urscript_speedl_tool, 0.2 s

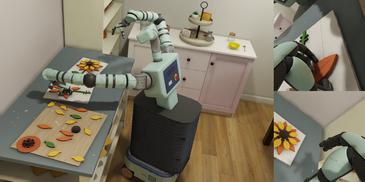R -55 874 2036, 0 100 0, -87 0 50, 81, tips 13 -10 103, 18 89 104, 3 90 105. L -372 1163 1598, 1 100 0, -94 1 -33, 24, tips 13 -14 90, 13 -65 92, 5 -36 62. Base. Camera 1173, 6 56 83, 100 -10 0

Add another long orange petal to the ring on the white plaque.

speedl(in_tool([0.002, 0.000, 0.000, 0.00, 0.00, 0.00]), a=5) # right
rq_move(0) # right
set_thumb([0.000, 0.000, 0.000]) # right
set_index([0.000, 0.000, 0.000]) # right
set_middle([0.000, 0.000, 0.000]) # right
speedl(in_tool([-0.002, -0.004, -0.170, 0.00, 0.00, 0.00]), a=5) # left
rq_move(177) # left
set_thumb([0.000, 0.000, 0.000]) # left
set_index([0.000, 0.000, 0.000]) # left
set_middle([0.000, 0.000, 0.000]) # left
set_base([0.000, 0.000, 0.00])
